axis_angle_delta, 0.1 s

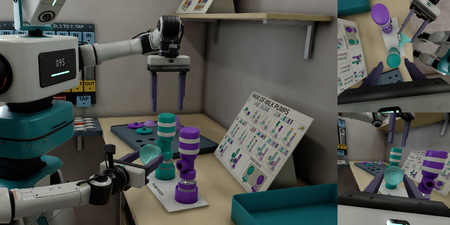R 416 37 123, 19 98 0, 98 -19 0, 69. L 440 158 255, 0 0 -100, -86 -50 0, 78. Base. Camera 714 -959 529, -23 94 -25, 97 24 3

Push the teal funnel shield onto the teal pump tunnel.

right position: 0.0 0.0 0.0; gripper: 6.0
left position: 0.0 0.0 -0.4; rotation: -0.84 0.39 -0.38 0.3
